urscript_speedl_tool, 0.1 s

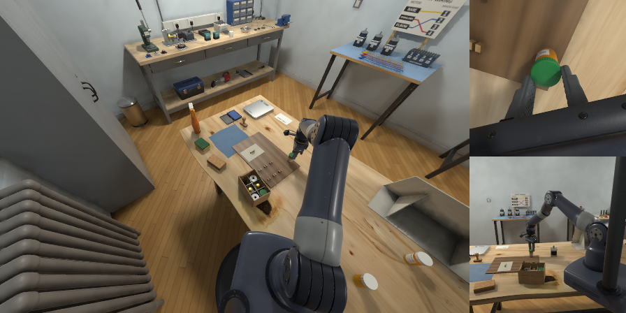R 352 734 575, 0 100 0, 28 0 96, 36. Base. Camera 810, 0 79 61, 100 0 0

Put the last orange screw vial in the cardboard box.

speedl(in_tool([0.000, 0.000, -0.111, 0.00, 0.00, 0.00]), a=5)
rq_move(254)
set_base([0.000, 0.000, 0.00])
